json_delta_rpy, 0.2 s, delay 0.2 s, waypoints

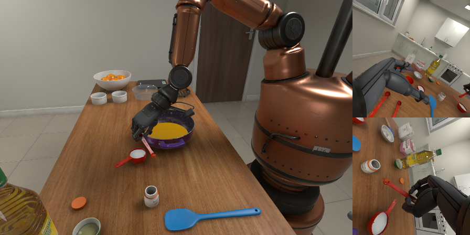R 514 -420 155, 10 -32 -94, 99 -6 12, 4, tips 14 26 91, 16 48 92, 5 37 56, -8 35 50. L 575 72 210, -5 -98 -18, -100 5 0, 81, tips 13 10 103, 18 -89 104, 3 -89 105, -11 -90 102. Camera 853 -67 501, -73 -48 -49, -56 83 2

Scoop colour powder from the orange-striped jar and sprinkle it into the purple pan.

{"right": {"position": {"x": -64.4, "y": -35.7, "z": 16.8}, "rotation": {"roll": -2.9, "pitch": 2.2, "yaw": -1.5}, "grip": 0.00, "thumb": {"thumb_x": 0.1, "thumb_y": 2.9, "thumb_z": -1.2}, "index": {"index_x": 0.6, "index_y": -3.9, "index_z": -2.0}, "middle": {"middle_x": 0.0, "middle_y": 0.0, "middle_z": -0.1}, "ring": {"ring_x": 0.0, "ring_y": 0.0, "ring_z": 0.8}}, "left": {"position": {"x": -0.2, "y": 0.2, "z": 0.1}}}
